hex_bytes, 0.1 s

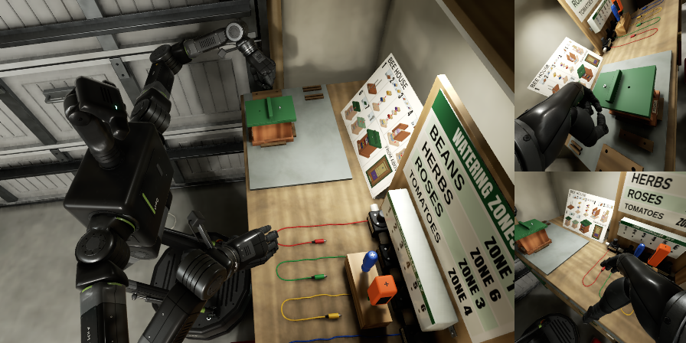R -96 757 336, -16 87 47, 95 0 32, 96, tips 15 -12 123, 21 106 124, 4 106 125, -13 107 122, -28 104 102. L -51 839 979, 9 99 -8, -72 12 68, 0, tips 18 -34 106, 19 -55 107, 6 -43 71, -10 -41 63, -21 -39 57. Base. Camera 1015, -8 81 58, 100 9 0

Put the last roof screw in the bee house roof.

7FC8038008008008000008008008008008008008008008008008008008008008008777AF8168018168D9FFF800800800800800800800800800800800800800800800800800800
